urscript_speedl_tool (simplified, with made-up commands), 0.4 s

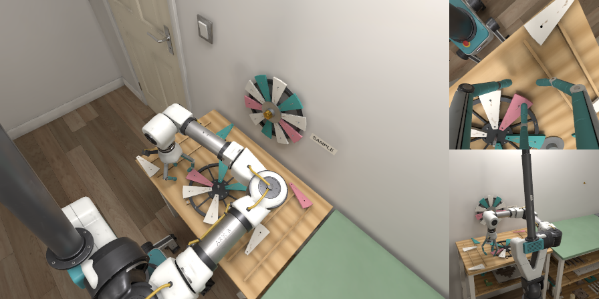R -180 820 447, 4 100 8, 42 -9 90, 58, tips 0 -35 199, 30 17 200, -31 18 200. Camera 867, 0 83 56, 100 -1 0

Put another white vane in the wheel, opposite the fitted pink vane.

speedl(in_tool([0.142, -0.077, 0.007, -0.14, -0.14, 1.05]), a=5)
rq_move(171)
set_thumb([0.000, 0.000, 0.000])
set_index([0.000, 0.000, 0.000])
set_middle([0.000, 0.000, 0.000])
